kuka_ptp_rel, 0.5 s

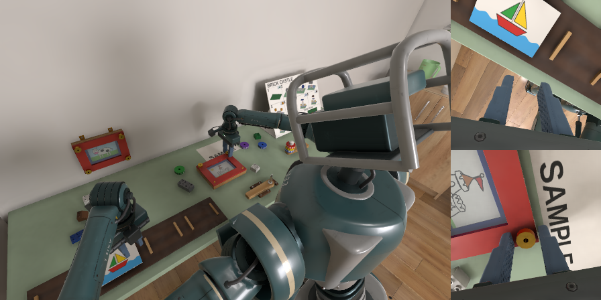R joints 78 20 -80 67 -103 91 136, 566 -114 41, 0 0 -100, 100 0 0, 31. L joints 114 97 -105 127 -86 100 -131, 298 404 132, -1 0 -100, 31 -95 -1, 31. Torso joints 270. Base. Camera -73 397 726, 61 -47 -64, -58 -81 5

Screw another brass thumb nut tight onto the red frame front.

R: PTP_REL {A1 3.66, A2 3.96, A3 1.73, A4 6.87, A5 2.98, A6 4.92, A7 -3.60}
